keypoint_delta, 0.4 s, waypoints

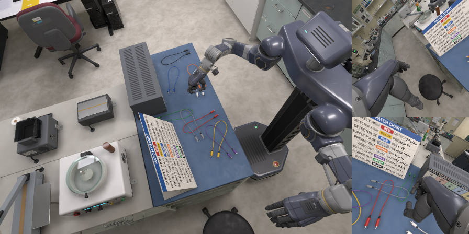R 7 952 647, 7 97 -25, -96 0 -28, 11, tips 18 28 107, 17 66 108, 6 43 75, -10 40 66, -21 39 60. L 270 734 36, 0 100 0, 96 0 27, 96, tips 15 12 123, 21 -106 124, 4 -106 125, -13 -107 122, -28 -104 102. Base. Camera 1994, -11 88 46, 99 12 0

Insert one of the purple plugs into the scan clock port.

R470652485503499502495499500t500499499i500500500m500500500r500499500l500500500 L500500500 B500500500
